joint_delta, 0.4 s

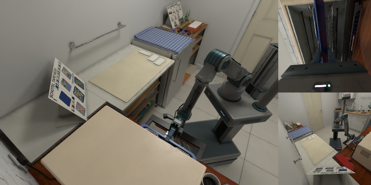R joints -17 51 5 111 -25 -72 94, 651 323 135, 72 70 -1, 0 -1 -100, 21. Torso joints 496. Base. Camera 888 704 872, -15 -71 -69, -98 17 3

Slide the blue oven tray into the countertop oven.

R467570507332520569521479 T503 B500500500
